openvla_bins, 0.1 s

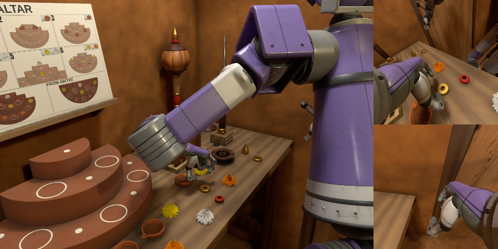R 518 59 1158, -25 74 63, 77 -25 59, 30, tips 16 16 107, 16 78 108, 6 43 74, -10 40 66. L 54 181 935, 16 96 21, -81 25 -53, 30, tips 16 -16 107, 16 -78 107, 6 -44 74, -10 -40 66. Base. Camera 562, -2 -93 -37

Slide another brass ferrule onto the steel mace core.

128 128 128 128 128 128 81 128 128 128 128 128 128 128 128 128 128 128 128 129 132 129 128 128 128 80 129 127 128 128 128 128 128 128 128 128 128 128 128 128 128
